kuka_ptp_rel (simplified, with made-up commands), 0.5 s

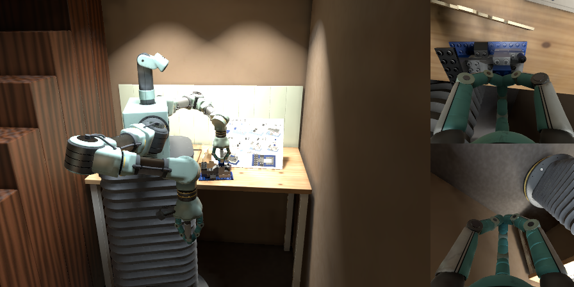R joints 68 124 -82 134 -115 87 84, 147 -519 169, 1 0 -100, 14 99 0, 0, tips 0 -6 146, 7 6 146, -6 6 147. L joints 84 57 -100 128 -132 95 68, 375 253 91, 2 0 -100, 91 41 1, 0, tips 0 6 131, 6 -3 131, -5 -3 131. Torso joints 408. Base. Camera 107 -1402 810, 13 93 -34, 99 -14 -1

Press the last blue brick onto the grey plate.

R: PTP_REL {A1 0.15, A2 0.48, A3 -0.37, A4 -0.04, A5 0.16, A6 -0.39, A7 -0.41}
L: PTP_REL {A1 3.94, A2 0.83, A3 1.61, A4 2.44, A5 2.70, A6 3.80, A7 -0.96}
L: GRIP(16.4)
L: SET_index({index_x 0.0, index_y 0.0, index_z 1.2})
L: SET_middle({middle_x 0.1, middle_y 0.1, middle_z 1.2})
